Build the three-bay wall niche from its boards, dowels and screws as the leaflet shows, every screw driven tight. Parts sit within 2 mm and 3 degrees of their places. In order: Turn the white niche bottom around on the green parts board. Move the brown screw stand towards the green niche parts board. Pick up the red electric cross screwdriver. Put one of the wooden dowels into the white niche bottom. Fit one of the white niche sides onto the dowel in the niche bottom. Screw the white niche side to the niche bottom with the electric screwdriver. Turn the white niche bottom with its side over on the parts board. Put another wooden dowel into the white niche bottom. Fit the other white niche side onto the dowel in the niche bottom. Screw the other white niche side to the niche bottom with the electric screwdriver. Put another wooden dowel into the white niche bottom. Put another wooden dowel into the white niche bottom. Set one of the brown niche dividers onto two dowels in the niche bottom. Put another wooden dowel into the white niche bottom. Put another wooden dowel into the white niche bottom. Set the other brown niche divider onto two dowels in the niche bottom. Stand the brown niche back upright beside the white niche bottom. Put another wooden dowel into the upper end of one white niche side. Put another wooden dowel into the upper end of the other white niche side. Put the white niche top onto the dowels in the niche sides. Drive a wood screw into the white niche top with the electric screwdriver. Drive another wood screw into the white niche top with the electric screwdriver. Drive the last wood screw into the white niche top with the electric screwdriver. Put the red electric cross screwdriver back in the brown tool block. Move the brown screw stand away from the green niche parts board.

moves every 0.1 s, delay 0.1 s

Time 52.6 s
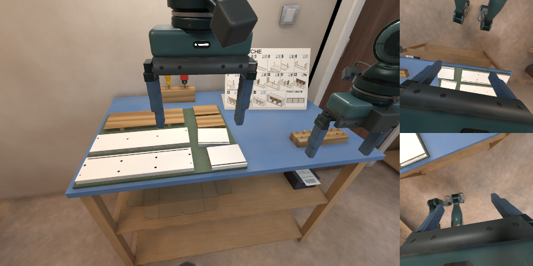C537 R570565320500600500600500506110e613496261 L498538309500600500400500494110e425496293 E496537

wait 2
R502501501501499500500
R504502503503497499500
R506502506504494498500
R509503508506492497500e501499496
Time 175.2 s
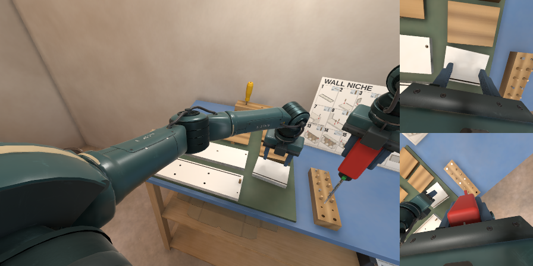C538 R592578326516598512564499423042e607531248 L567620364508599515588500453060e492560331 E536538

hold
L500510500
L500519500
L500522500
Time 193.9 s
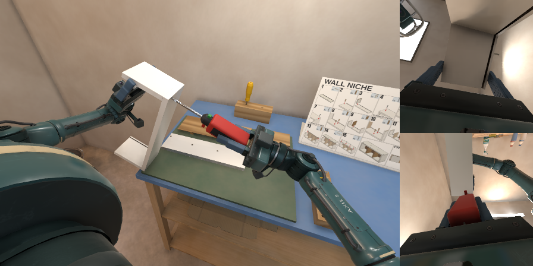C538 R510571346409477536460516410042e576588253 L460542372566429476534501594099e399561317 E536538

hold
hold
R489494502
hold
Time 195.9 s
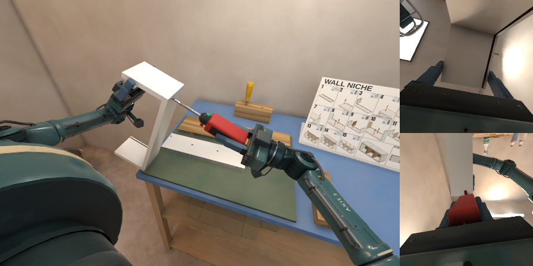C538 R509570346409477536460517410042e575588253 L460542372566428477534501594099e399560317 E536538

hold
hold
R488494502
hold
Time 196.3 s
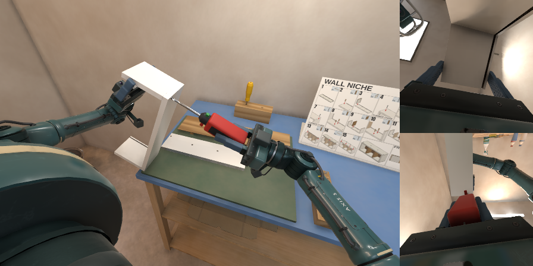C538 R509570346409477536460517410042e575587253 L460542372566428477534501594099e399560317 E536538

R488494502
hold
R487494502
hold
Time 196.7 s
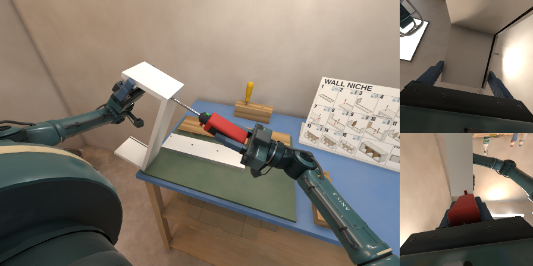C538 R509570346409477536460517410042e575587253 L460542372566428477534501594099e399560317 E536538

hold
hold
R487494502
hold
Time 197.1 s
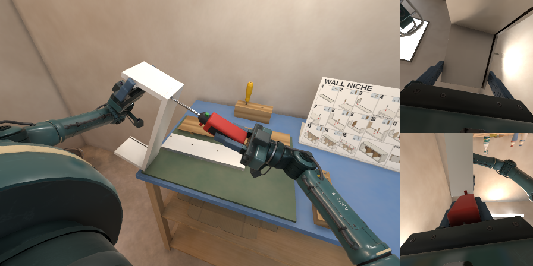C538 R509570346410477536460517410042e575587254 L460542372566428477534501594099e399560317 E536538

hold
R487494502
hold
R487494502
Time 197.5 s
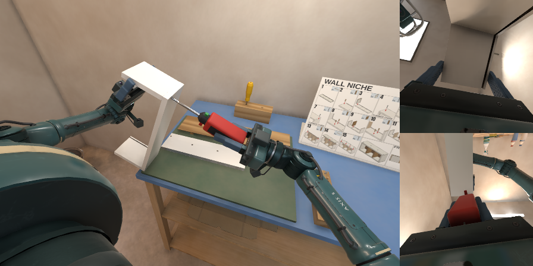C538 R508570347410477536460517410042e575587254 L460542372566428477534501594099e399560317 E536538

hold
R487493502
hold
hold
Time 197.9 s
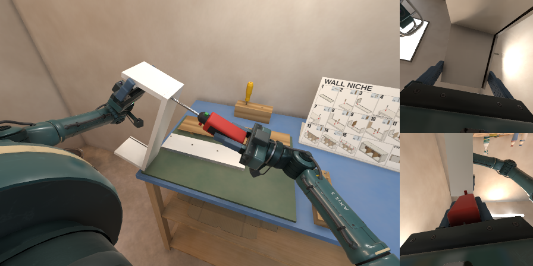C538 R508570347410477536460517410042e575587254 L460542372566428477534501594099e399560317 E536538

R487494502
hold
hold
hold
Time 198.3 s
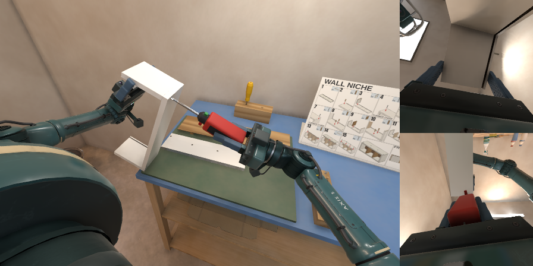C538 R508570347409477536460517410042e575587254 L460542372566428477534501594099e399561317 E536538

hold
R486494502
hold
R486493502
hold
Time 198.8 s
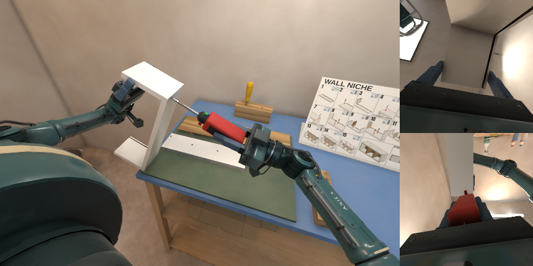C538 R508570347410476536460518410042e574587254 L460542372566428477534501594099e399560317 E536538

R486493502
hold
hold
R485493502
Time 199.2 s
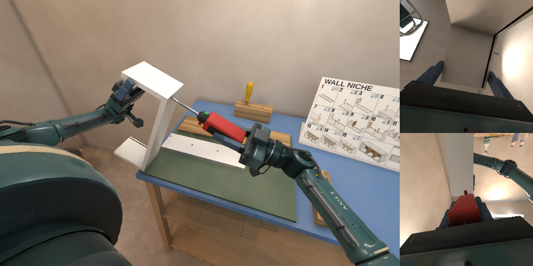C538 R508570347410477536460518410042e574587254 L460542373566428477534502594099e398560317 E536538

hold
hold
R485493502
hold
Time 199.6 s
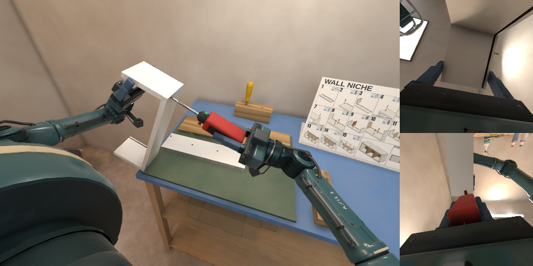C538 R508570347410476536460518410042e574587254 L460542373566428477534502594099e398560317 E536538

hold
hold
R495497498
R506502494
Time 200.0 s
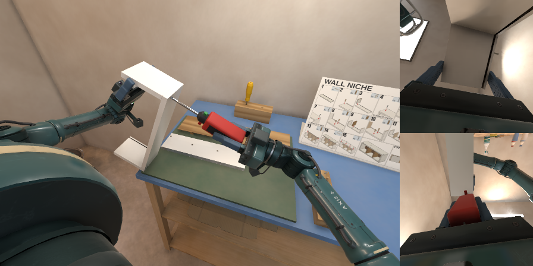C538 R508570347410476536460518410042e574587254 L459542373566428477534502594099e398560317 E536538

R517506492
R527510490
R539511485
R548510480 L502501499
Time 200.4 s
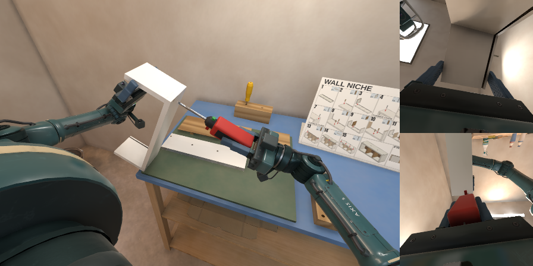C538 R515572344409478536461516409042e579589250 L462542371567430476534501594099e398560317 E536538

R553508477e529501474 L516502495502500504500
R553506475 L531503490503500508500
R553501473 L541508485505500512500
R551495470 L546512482506500514500
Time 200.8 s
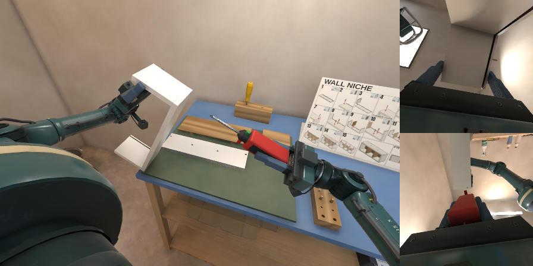C538 R536576334409478536460515409042e591590239 L469544369572436475534501594099e398559317 E536538

R547490466 L548516482506500515500
R545487463 L548520482505501516500
R543489461 L546524482505501516500
R543492460 L544527483506500516500
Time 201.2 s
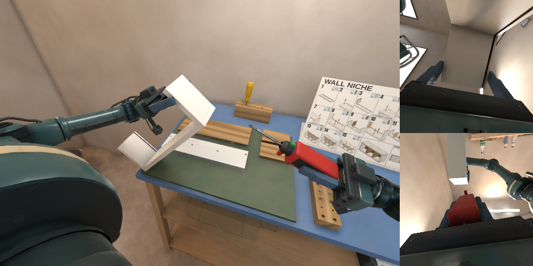C538 R557573320409478536460515409042e601588225 L489551361584456469534500594099e400560319 E536538

R544498460e518490464 L542530484506500516500
R544503461 L540533485505500516500
R545508463 L538536485505500516500
R544511466 L535539486505500516500
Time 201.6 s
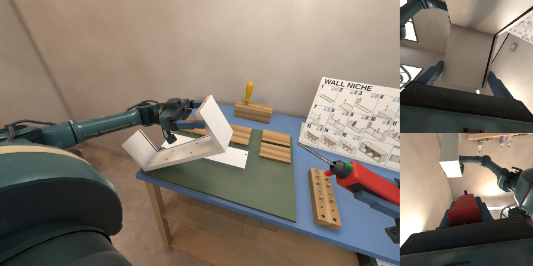C538 R578573301409478536460515409042e609584207 L509567354593484466534500594099e405564322 E536538

R539511472 L532541488505500516500
R531510478 L530544489505500516500
R517505488 L527545489505500515500
L524546490505500515500
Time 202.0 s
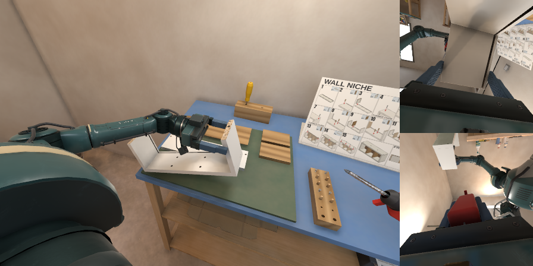C538 R592577291409478536461515409042e611583203 L522583349594506466534500594099e410567325 E536538

L519543492504501513500
L514537494503500511500
L509527496502500508500
L505516498501500505500
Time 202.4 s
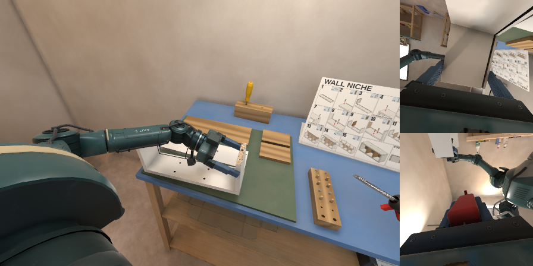C538 R594578290409478536461515409042e611583203 L530602346590529467534500594099e417570328 E536538

L503512498501500503500
L503511498501500503500
L502507499
hold
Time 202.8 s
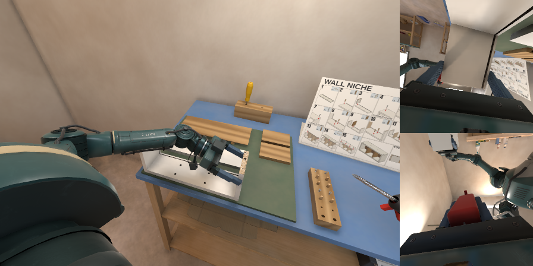C538 R594578290409478536461515409042e611583203 L533608345588536468535500594099e419571329 E536538

hold
hold
hold
L499503500499500501511
hold
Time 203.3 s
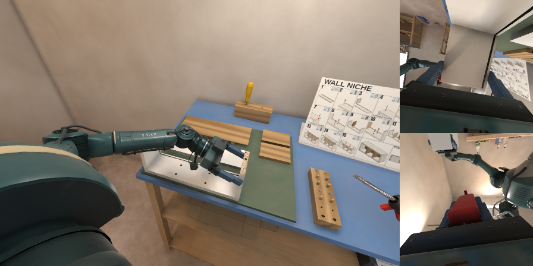C538 R594578290409478536461515409042e611583203 L533608345588536468534500594100e420571329 E536538

hold
L500499499
L499498500
L494490502
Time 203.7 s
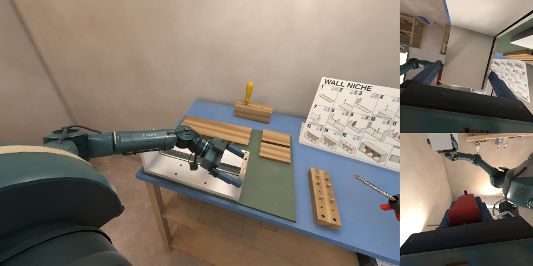C538 R594578290409478536461515409042e611583203 L533609345587536468534501594110e420571329 E536538

L490479504501500500500
L490467504
L494459502
L497460501
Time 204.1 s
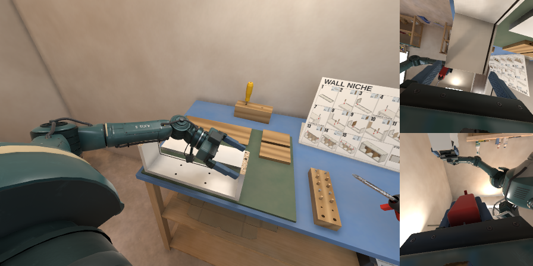C538 R594578290409478536461515409042e611583203 L529598346588536468534500594110e416566329 E536538

L499466500
L500481500
L500493500
hold
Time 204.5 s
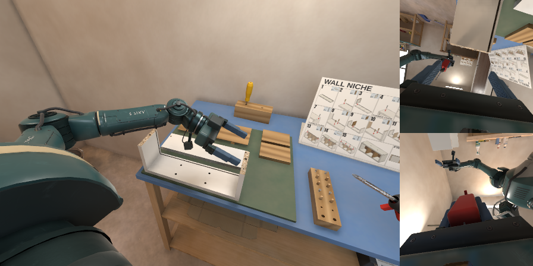C538 R594578290409478536461515409042e611583203 L529587346587537468535500594110e414560330 E536538

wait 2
B501498503
B502494507
B503489511
B504485515
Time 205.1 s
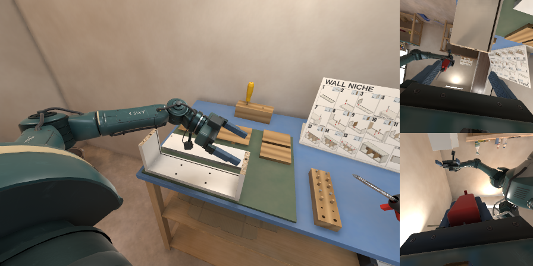C538 R594577290409478536461515409042e612583203 L529587346587536468535500594110e414560329 E536538

B506482520
B507478524
B508474527
B509471530
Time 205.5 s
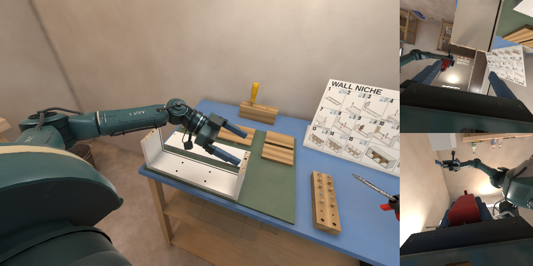C538 R594578290409478536461515409042e613583203 L529587346587536468535500594110e414560328 E536538

B510469533
B511467536
B511465538
B512463539
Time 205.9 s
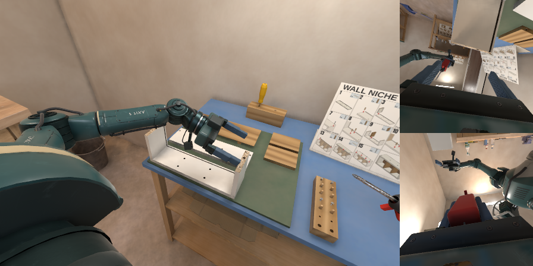C538 R594578290409478536461515409042e613583204 L529587346587536468535500594110e414560328 E536538

B512462540
B512462541
B512462541
L500500500 B512463539
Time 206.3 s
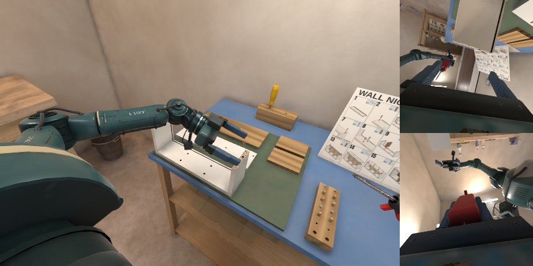C538 R594578290409478536461515409042e613583204 L529587346587536468535500594110e414560328 E536538

B512464538
B511466536
B510469534
B509471531
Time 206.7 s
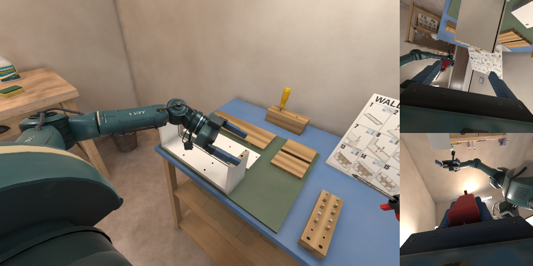C538 R593578290409478536461515409042e612583204 L529587346587536468535500594110e414560329 E536538

B508474529
B507476525
B506480521
B505484517
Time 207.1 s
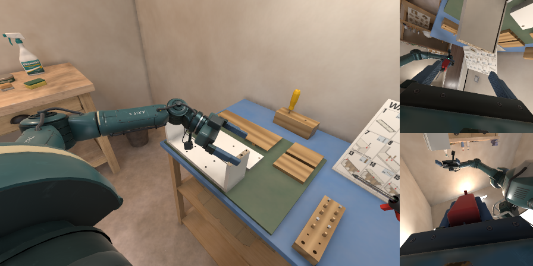C538 R593578290409478536461515409042e611583203 L529587346587536468535500594110e414560330 E536538

B504489512
B502493508
hold
hold
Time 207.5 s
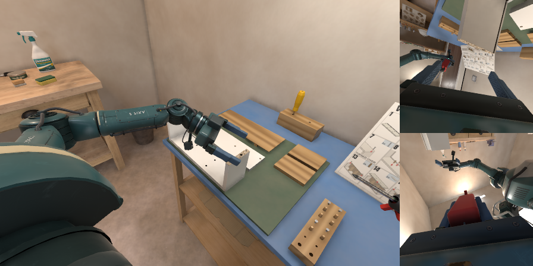C538 R593578290409478536461515409042e611583203 L529587346587536468535500594110e414560330 E536538

hold
hold
hold
E493503
E472510
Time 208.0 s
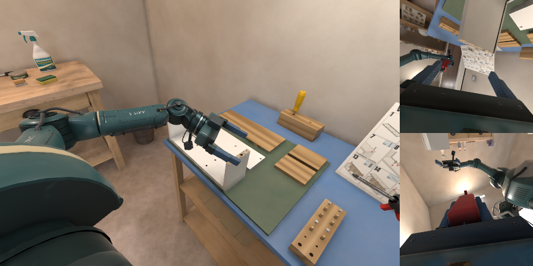C538 R594578290409478536461515409042e611583203 L529587346587536468535500594110e414560330 E536538

E440521
E407532
E383540
E375543
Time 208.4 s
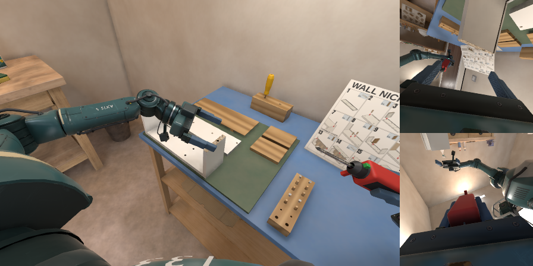C542 R579576309404478517480515403042e614581227 L504585351592536486515500599110e395559312 E524542

E383540
E408532
E443520
hold
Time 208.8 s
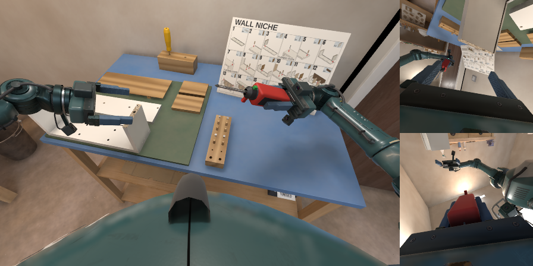C552 R531573342408478468529515405042e600578287 L445582342587536532465500594110e368555255 E495552

hold
hold
hold
hold
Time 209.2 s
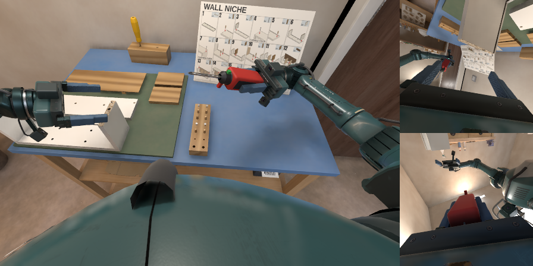C554 R520572345411478460538515409042e595577297 L435581337584536541456500590110e367555243 E489554

hold
R508503512502501493500 L504495499503506505460
R517506525504503484500 L510490499507513511460
R519506540505504476500 L520491500511519515460
R516505547506505470500 L529496500512523518460
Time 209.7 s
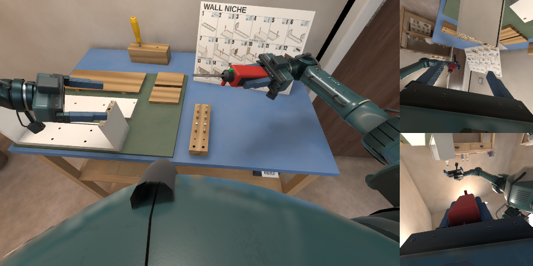C554 R525574352408494461538513408042e595573300 L438579337584543533469489594095e367554246 E489554

R512502544507505468500 L534500500513524520460
R511501537508506467500 L537503500514525520460
R511501526508506467500 L539507501513525520460
R512500516508506467500 L540509502513524520460
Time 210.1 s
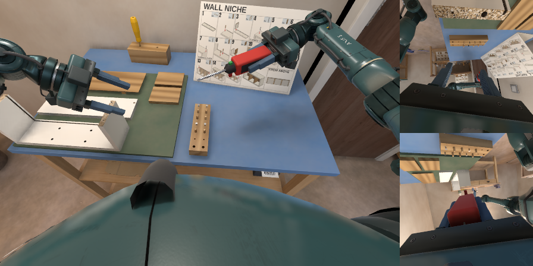C554 R531576371417547472534504406042e591555313 L455580337576564511516465592054e376554267 E489554

R513500504508505467500 L540511503514524520464
R514499494508505468500 L540513503514524520500
R517499483508506468500 L540516503513525520500
R520501474507505468500 L539517504513524520500
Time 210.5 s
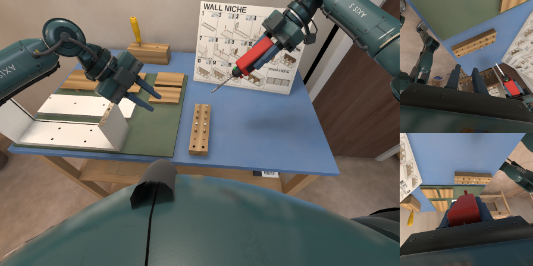C554 R536576370443581484528501404042e595547312 L471585338558581502553459574023e385551280 E489554

R523504465507505468500 L540519505514524520500
R525506462506505469500 L538521505514524519500
R525509469505504474500 L536524505514524519500
R522511480504503480500 L535527506514524520500
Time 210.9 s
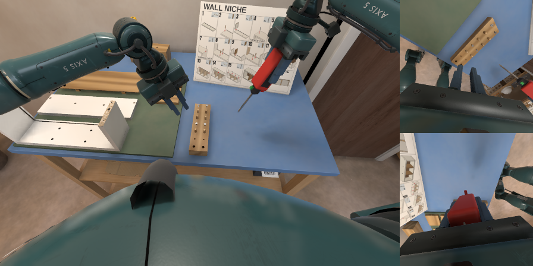C554 R548579355490600498520500402042e606540304 L489595341530595505589471535018e409547298 E489554

R513507491502502490500 L532532506513524520500
R504502497500500497500 L528535506513524519500
L518535505511520515500
R499499500500500500500 L510532503509514511500
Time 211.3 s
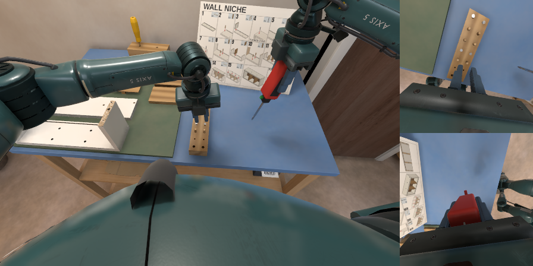C554 R551581352500600500518500402042e607540303 L501608343508599515600492502018e426546303 E489554

L504520501505508506500
hold
hold
hold
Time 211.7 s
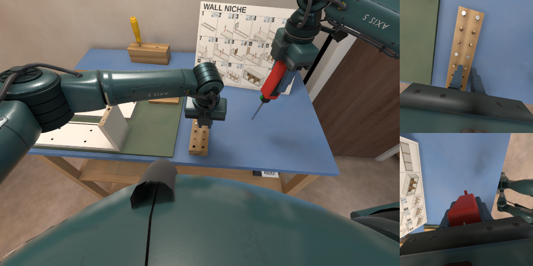C554 R551581352500600500518500402042e607540303 L502615343502598521600500491018e433548304 E489554

L499508499
L499516498500499500500
L499517498
L500513499
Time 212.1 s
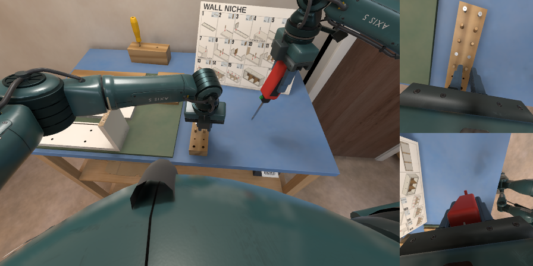C554 R551581352500600500518500402042e607540303 L502619343502598521600500492018e433550303 E489554

L500508499
hold
hold
hold
L500500500500500500482
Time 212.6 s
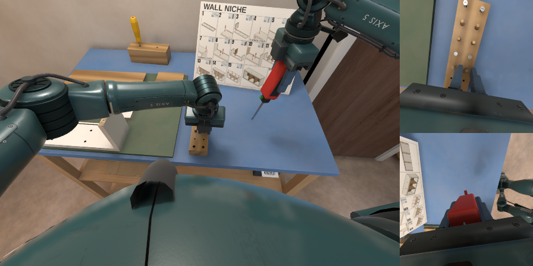C554 R551581352500600500518500402042e607540303 L502622343502598521600500492018e433552303 E489554

hold
hold
hold
hold
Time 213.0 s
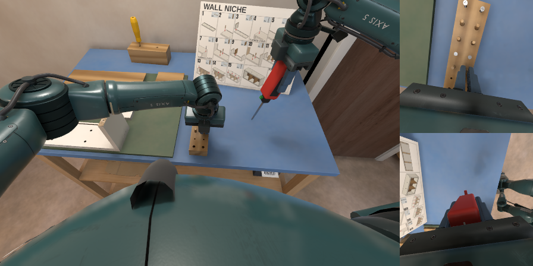C554 R551581352500600500518500402042e607540303 L502622343502598521600500492006e433552303 E489554

hold
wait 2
L500499500
L500497500
L500492501
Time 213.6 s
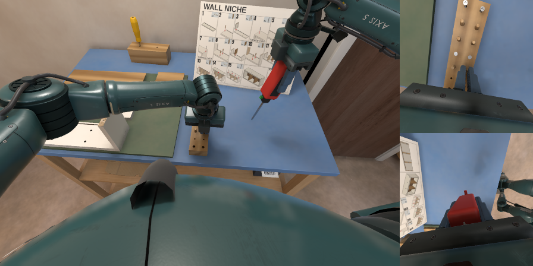C554 R551581352500600500518500402042e607540303 L502622343502598521600500492006e433552303 E489554

L499484501
L492479506500496500500
L478478516499490499500
L463480526499484499500
